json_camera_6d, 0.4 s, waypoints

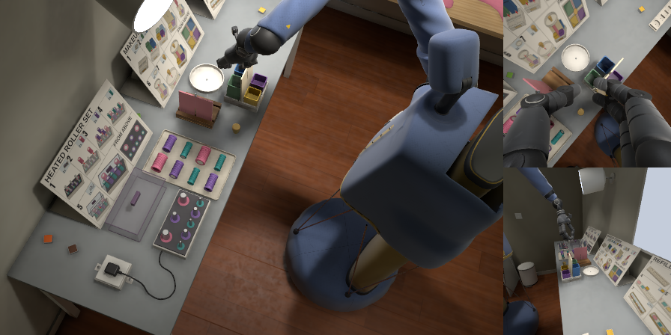R -58 -364 1743, -19 4 98, 95 -25 20, 20, tips 0 -22 176, 15 20 178, -15 21 178. Base. Camera 1680, 10 -45 -89
{"arm": {"position": [-0.058, -0.364, 1.743], "rotation": [-0.255, -0.967, -0.006, 0.948, -0.251, 0.197], "gripper": 0.020, "thumb": [0.000, -0.022, 0.176], "index": [0.015, 0.020, 0.178], "middle": [-0.015, 0.021, 0.178]}, "base": [0.000, 0.000, 0.000]}

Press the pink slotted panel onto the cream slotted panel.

{"arm": {"position": [-0.101, -0.329, 1.727], "rotation": [-0.544, -0.833, -0.101, 0.766, -0.542, 0.345], "gripper": 0.020, "thumb": [0.000, -0.021, 0.176], "index": [0.015, 0.021, 0.178], "middle": [-0.015, 0.020, 0.178]}, "base": [0.000, 0.000, 0.000]}
